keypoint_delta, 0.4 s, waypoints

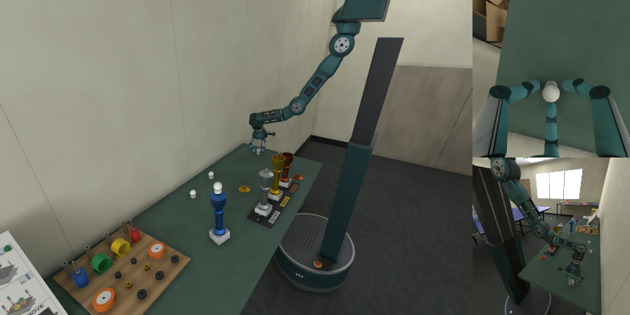R 158 667 1365, 0 100 0, -62 0 -79, 44, tips 0 -31 152, 26 15 152, -26 15 152. Base. Camera 697, 0 47 88, 100 -1 0

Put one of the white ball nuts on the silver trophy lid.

R500502500492501488510501511t500508498i491494497m509494497 B500500500
